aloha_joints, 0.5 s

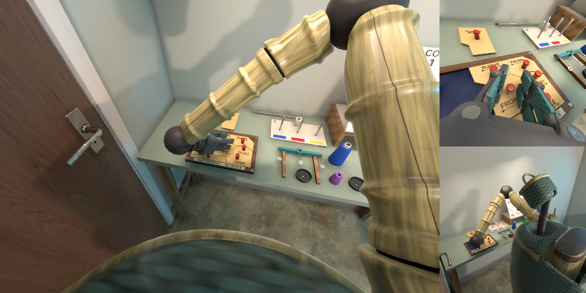R joints 118 -2 57 118 78 98 156, 614 62 850, 61 -55 -57, -67 -75 0, 27. Torso joints 514. Camera 128 12 1360, 66 10 -74, 15 -99 0
[2.068, -0.029, 0.992, 2.057, 1.359, 1.713, 2.716, 0.25, 0.514]

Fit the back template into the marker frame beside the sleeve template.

[2.161, -0.025, 1.017, 1.995, 1.456, 1.698, 2.634, 0.63, 0.512]
